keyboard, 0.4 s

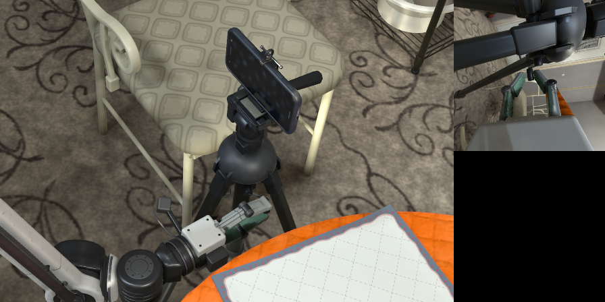R 126 1120 694, 81 5 58, 5 -100 1, 22. Base. Camera 1845, 5 81 59, 100 -6 0

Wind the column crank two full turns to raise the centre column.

> d5 r9 w1 k1 e1 j15 x1
